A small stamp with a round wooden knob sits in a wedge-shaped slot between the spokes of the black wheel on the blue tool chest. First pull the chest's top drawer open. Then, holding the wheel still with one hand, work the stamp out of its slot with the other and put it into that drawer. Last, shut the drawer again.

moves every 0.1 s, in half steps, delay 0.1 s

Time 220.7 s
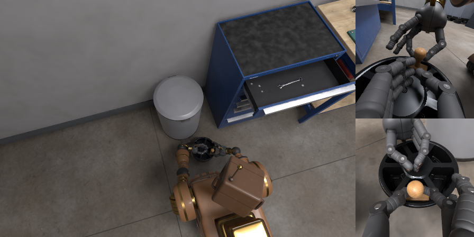C569 R567954342428567516522500598018t500483644i523577645m500518647r477578645e631886254 L550954345596529499501494400000t500510645i523492647m500492646r477491647e498878283

R516488498
R506488500
R478488506
hold
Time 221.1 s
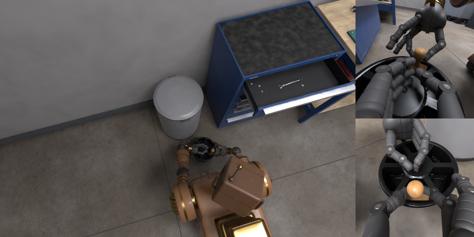C569 R567954342428568516522500598018t500483644i523577645m500518647r477578645e630887255 L550954346596529500501494400000t500510645i523492647m500492646r477492647e497878283

R512486498 Lr500484505
R516486498 Lr500484505
R482488504
R480488506
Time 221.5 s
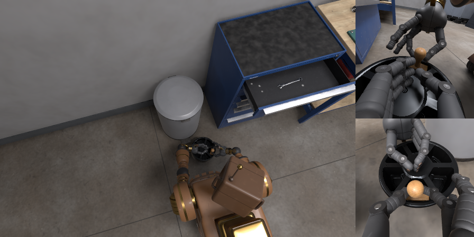C569 R567954342428568516522500598018t500483644i523577645m500518647r477578645e630887254 L550954346596529500501494400000t500510645i523492647m500492646r477492646e498878283

R514486500
R518486500
R482488504
R480488504
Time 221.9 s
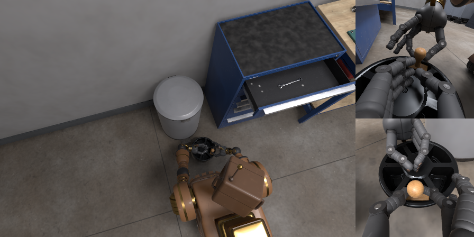C569 R567954342428568516522500598018t500483644i523577645m500518647r477578645e630887254 L550954346596530500501494400000t500510645i523492647m500492646r477492646e498878283

R514486500
R518486500
R484488504
hold
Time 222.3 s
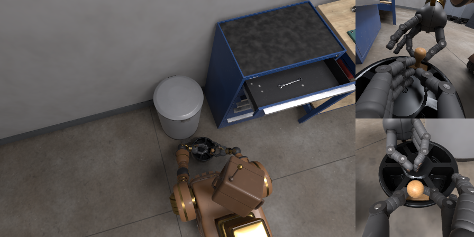C569 R567954342428567516522500598018t500483644i523577645m500518647r477578645e630887254 L550954346596530500501494400000t500510645i523492647m500492646r477492646e498878283

R514486498
R518486500
R484488506
R480486506 Lr500484505
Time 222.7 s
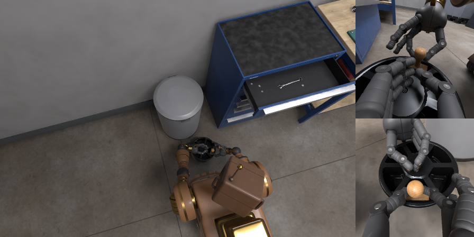C569 R567954342428567516522500598018t500483644i523577645m500518647r477578645e630887255 L550954346596529500501494400000t500510645i523492647m500492646r477492646e498878283

R514486498
R518486498
R484488504
hold
